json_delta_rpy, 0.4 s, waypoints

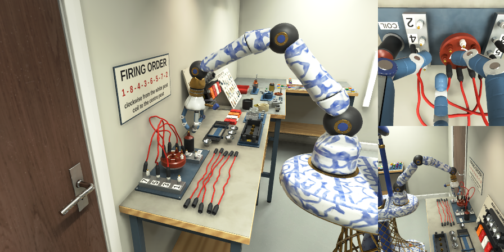R 605 -55 213, 12 0 -99, 49 87 6, 30, tips 0 -23 146, 20 12 146, -20 12 147. Base. Camera 271 894 623, 32 -87 -37, -94 -34 -3

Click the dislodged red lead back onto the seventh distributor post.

{"arm": {"position": {"x": 43.7, "y": -89.6, "z": -58.6}, "rotation": {"roll": 1.6, "pitch": 1.1, "yaw": -16.0}, "index": {"index_x": -0.3, "index_y": -0.1, "index_z": -0.1}, "middle": {"middle_x": 0.3, "middle_y": -0.2, "middle_z": -0.1}}, "base": {"forward": 0.0, "left": -0.1, "turn_left": 0.0}}
